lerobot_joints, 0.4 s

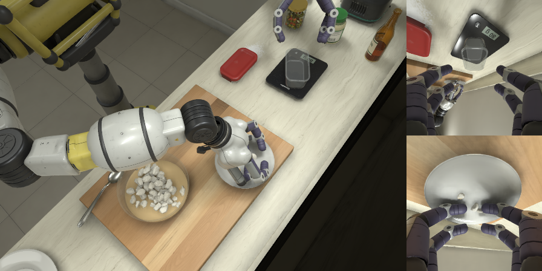R joints 96 19 -95 71 92 -60 -75, 952 -26 52, 36 34 -87, -63 78 5, 33, tips 29 -29 209, 29 30 211, -29 30 211, -29 -30 211. L joints 106 63 -100 87 -55 60 47, 841 435 162, 35 -60 -72, 86 50 0, 120, tips 29 73 235, 29 -73 234, -29 -73 235, -29 74 235. Torso joints 593. Camera 1129 -416 1001, -35 33 -88, 79 60 -9
{"right_j1.pos": 96.4, "right_j2.pos": 19.3, "right_j3.pos": -94.7, "right_j4.pos": 71.3, "right_j5.pos": 91.8, "right_j6.pos": -59.9, "right_j7.pos": -75.3, "right_grip.pos": 16, "right_thumb_x.pos": 29.4, "right_thumb_y.pos": -29.0, "right_thumb_z.pos": 209.3, "right_index_x.pos": 29.5, "right_index_y.pos": 29.7, "right_index_z.pos": 210.5, "right_middle_x.pos": -29.5, "right_middle_y.pos": 29.7, "right_middle_z.pos": 210.5, "right_ring_x.pos": -29.5, "right_ring_y.pos": -29.8, "right_ring_z.pos": 210.5, "left_j1.pos": 106.3, "left_j2.pos": 62.6, "left_j3.pos": -100.2, "left_j4.pos": 86.6, "left_j5.pos": -54.6, "left_j6.pos": 59.8, "left_j7.pos": 47.0, "left_grip.pos": 60, "left_thumb_x.pos": 29.5, "left_thumb_y.pos": 73.1, "left_thumb_z.pos": 234.8, "left_index_x.pos": 29.5, "left_index_y.pos": -72.9, "left_index_z.pos": 234.3, "left_middle_x.pos": -29.5, "left_middle_y.pos": -73.4, "left_middle_z.pos": 234.8, "left_ring_x.pos": -29.5, "left_ring_y.pos": 73.8, "left_ring_z.pos": 235.0, "t1.pos": 592.8}

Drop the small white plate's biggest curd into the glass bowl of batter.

{"right_j1.pos": 96.1, "right_j2.pos": 19.3, "right_j3.pos": -94.6, "right_j4.pos": 71.2, "right_j5.pos": 92.0, "right_j6.pos": -59.9, "right_j7.pos": -75.4, "right_grip.pos": 17, "right_thumb_x.pos": 29.4, "right_thumb_y.pos": -29.9, "right_thumb_z.pos": 211.2, "right_index_x.pos": 29.5, "right_index_y.pos": 30.0, "right_index_z.pos": 210.7, "right_middle_x.pos": -29.5, "right_middle_y.pos": 30.0, "right_middle_z.pos": 210.7, "right_ring_x.pos": -29.5, "right_ring_y.pos": -30.1, "right_ring_z.pos": 210.7, "left_j1.pos": 108.1, "left_j2.pos": 62.4, "left_j3.pos": -101.9, "left_j4.pos": 85.9, "left_j5.pos": -53.3, "left_j6.pos": 60.4, "left_j7.pos": 46.4, "left_grip.pos": 60, "left_thumb_x.pos": 29.5, "left_thumb_y.pos": 73.3, "left_thumb_z.pos": 234.8, "left_index_x.pos": 29.5, "left_index_y.pos": -73.3, "left_index_z.pos": 234.3, "left_middle_x.pos": -29.5, "left_middle_y.pos": -73.0, "left_middle_z.pos": 234.8, "left_ring_x.pos": -29.5, "left_ring_y.pos": 73.4, "left_ring_z.pos": 235.0, "t1.pos": 591.1}
